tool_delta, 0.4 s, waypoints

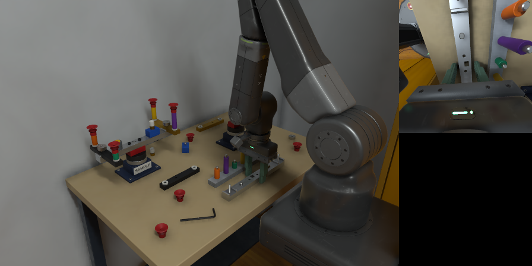R 158 564 847, 0 100 0, -69 0 72, 42. Base. Camera 1380, -1 44 90, 100 2 0

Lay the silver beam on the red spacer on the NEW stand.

R500500501500500500476 B500500500
